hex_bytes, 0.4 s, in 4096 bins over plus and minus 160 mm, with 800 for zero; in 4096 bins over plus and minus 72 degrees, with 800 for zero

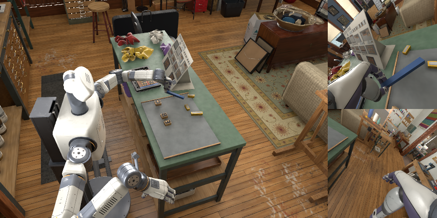R 4 979 482, 0 100 0, 100 0 7, 96, tips 15 -12 123, 21 106 124, 4 106 125, -13 107 122, -28 104 102. L 56 1147 1364, -2 100 1, -46 0 -89, 11, tips 16 -33 124, 23 -59 125, 7 -58 125, -10 -43 56, -22 -42 51. Base. Camera 1249, 2 70 71, 100 -3 0

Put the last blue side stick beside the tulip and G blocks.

8008008008008008000008008008008008008008008008008008008008008008002FA5CB8257EB7F0693FFC800800800800800800800800800800800800800800800800800800
